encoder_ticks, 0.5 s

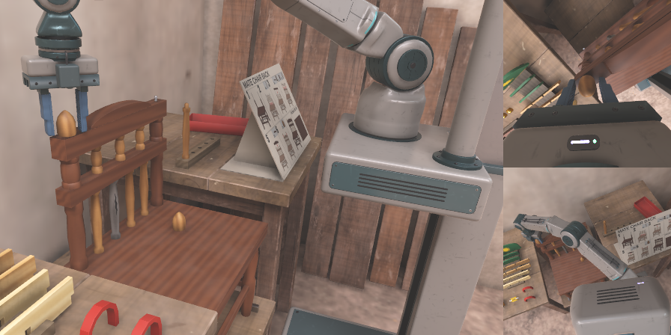R joints -26 58 23 53 -21 71 -100, 612 400 1019, 1 0 -100, -56 -83 0, 44. Torso joints 600. Base. Camera 109 996 1255, 24 -90 -38, -96 -29 8
1749,2713,2308,2653,1815,2859,906,44,600,0,0,2048

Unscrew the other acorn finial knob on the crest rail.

1687,2697,2160,2657,1946,2839,1625,44,600,0,0,2048
